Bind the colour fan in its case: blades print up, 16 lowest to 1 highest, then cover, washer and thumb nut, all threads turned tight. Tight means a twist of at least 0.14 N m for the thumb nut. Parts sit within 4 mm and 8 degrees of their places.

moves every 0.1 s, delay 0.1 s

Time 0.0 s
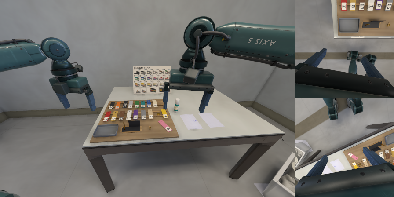C531 R534557319500600500401500516110e599514281 L436565334500600500599500483110e385523279 E509530

hold
R500498500 L500498500
R500493500e500493500 L500493500e500493500
R500485500e500485500 L500485500e500485500
R500479500e500480500 L500479500e500480500
R500474500e499477500 L500474500e501478500
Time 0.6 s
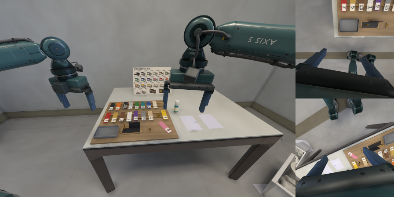C531 R534556319500600500401500516110e599514281 L436564334500600500599500483110e386522279 E509530

R500475500e499478500 L500475500e501478500
R500478500e500479500 L500478500e500479500
R500481500e500479500 L500481500e500479500
R500481500e500480500 L500481500e500480500
R500481500e500481500 L500481500e500481500
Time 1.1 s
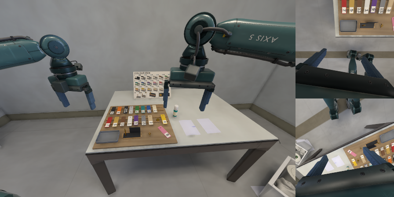C531 R534555319500600500401500516110e598513281 L436563334500600500599500483110e386522279 E509530

R500481500e500481500 L500481500e500481500
R500481500e500481500 L500482500e500481500
R500481500e500481500 L500481500e500481500
R500481500e500481500 L500481500e500481500
R500484500e501482500 L500483500e499482500
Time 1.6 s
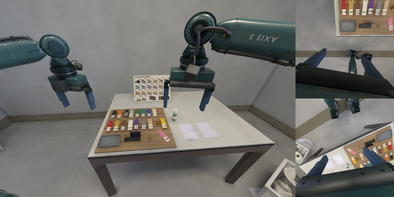C531 R534555319500600500401500516110e598513281 L436563334500600500599500483110e386522279 E509530

R500489500e501485501 L500489500e499484500
hold
hold
hold
hold
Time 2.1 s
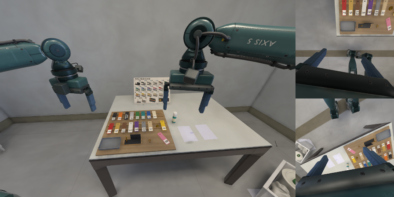C531 R534557319500600500401500516110e599514281 L436565334500600500599500483110e385522279 E509530

hold
B500500501
B502501506
B505503514
B508504523
B511506532
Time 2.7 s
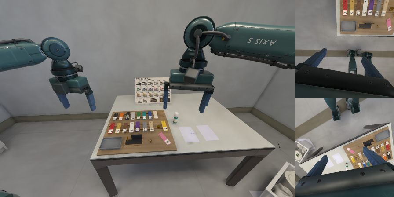C531 R534556319499600500401499516110e598514283 L436565334500600500599500483110e385522278 E509530

B513507540
B516509547
B518510555
B520512561
B521513566
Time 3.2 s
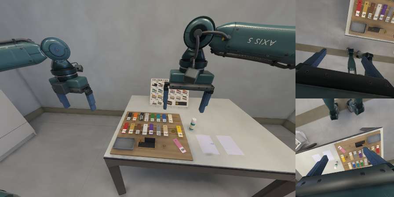C531 R534556319500600500401500516110e597514285 L436565334500600500599500483110e383522277 E509530

B523514571
B525514575
B526515579
B526516580
B526516582
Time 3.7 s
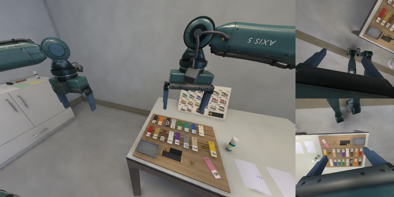C531 R534556319500600500401500516110e596514286 L436565334500600500599500483110e383522276 E509530

B526516581
B526515580
B525515578
B524515576
B523514572
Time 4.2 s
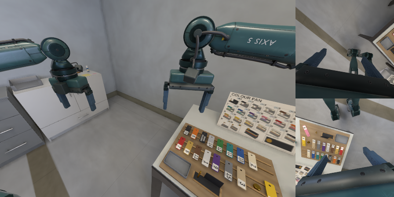C531 R534556319500600500401500516110e596514285 L436565334500600500599500483110e383522277 E509530

B522513567
B520511561
B519510555
B516509549
B514508542
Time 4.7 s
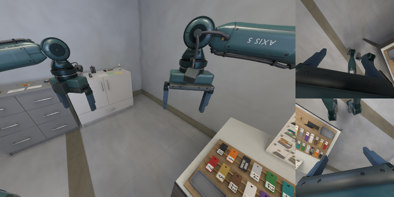C531 R534556319500600500401500516110e597514284 L436565334500600500599500483110e384522277 E509530

B511506534
B508504525
B505503516
B503502508
hold
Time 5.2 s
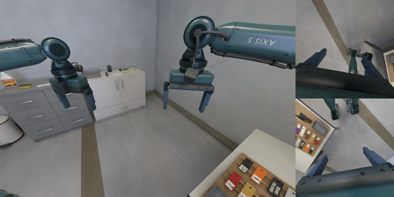C531 R534556319500600500401500516110e598514281 L436565334500600500599500483110e385522279 E509530

hold
hold
hold
hold
E495501
E474507
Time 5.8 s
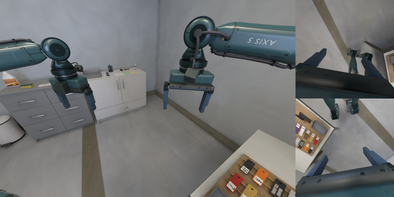C531 R534556319500600500401500515110e598514281 L435565334500600500599500484110e385522278 E509530

E442515
E408524
E385529
E379531
E390528
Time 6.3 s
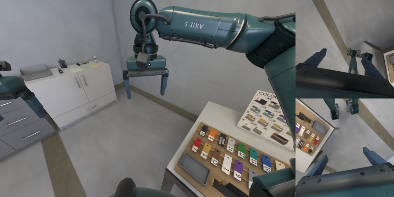C538 R489554323500600500405500470110e564511318 L395562292500600500595500530110e375520220 E482537

E418521
hold
hold
hold
hold
